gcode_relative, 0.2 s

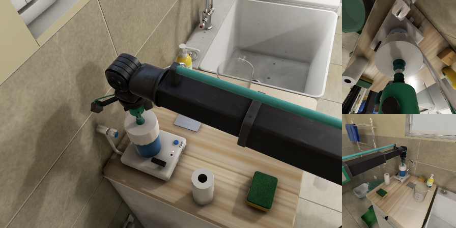R 494 -749 174, 1 -2 -100, -7 -100 2, 0. Camera 581 -311 770, -23 -55 -80, -86 51 -10

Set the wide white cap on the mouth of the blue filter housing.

G91 G1 X0.8 Y-1.2 Z-2.6
